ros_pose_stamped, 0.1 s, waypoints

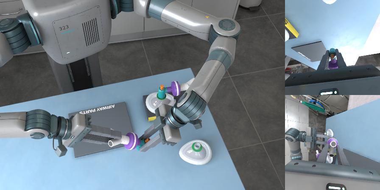R 571 -78 179, 28 76 -58, -19 -54 -82, 32. L 604 13 104, -20 -55 -81, 94 -34 0, 26. Camera 1058 -241 1145, -50 28 -82, 49 87 0
right_pose: {position: {x: 0.5710, y: -0.0776, z: 0.1787}, orientation: {x: -0.875, y: 0.154, z: -0.083, w: 0.452}}
right_gripper: {position: 0.0324}
left_pose: {position: {x: 0.6044, y: 0.0129, z: 0.1043}, orientation: {x: 0.779, y: 0.548, z: -0.250, w: 0.174}}
left_gripper: {position: 0.0264}

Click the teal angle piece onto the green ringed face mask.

right_pose: {position: {x: 0.5701, y: -0.0791, z: 0.1803}, orientation: {x: -0.874, y: 0.157, z: -0.080, w: 0.453}}
right_gripper: {position: 0.0634}
left_pose: {position: {x: 0.6048, y: 0.0138, z: 0.1039}, orientation: {x: 0.779, y: 0.548, z: -0.250, w: 0.175}}
left_gripper: {position: 0.0000}
